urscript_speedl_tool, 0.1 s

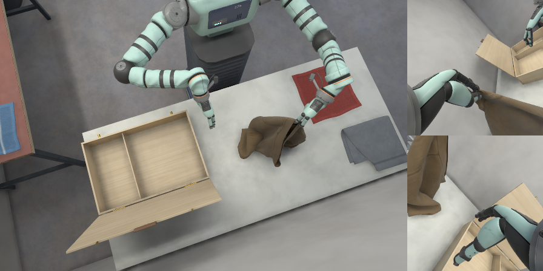R 31 1113 319, 1 100 -1, 34 -2 -94, 81, tips 13 -10 103, 18 89 104, 3 90 105. L 372 991 263, -21 94 -28, 56 35 75, 0, tips 14 -40 102, 18 -46 105, 2 -42 103. Base. Camera 2243, 1 98 20, 100 -1 0

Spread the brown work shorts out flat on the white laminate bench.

speedl(in_tool([0.015, 0.019, -0.013, -0.26, 0.03, -0.24]), a=5) # right
rq_move(0) # right
set_thumb([0.000, 0.000, 0.000]) # right
set_index([0.000, 0.000, 0.000]) # right
set_middle([0.000, 0.000, 0.000]) # right
speedl(in_tool([0.044, -0.041, -0.141, 0.22, -0.07, -0.10]), a=5) # left
rq_move(255) # left
set_thumb([0.000, 0.000, 0.000]) # left
set_index([0.000, 0.000, 0.000]) # left
set_middle([0.000, 0.000, 0.000]) # left
set_base([0.000, 0.000, 0.00])
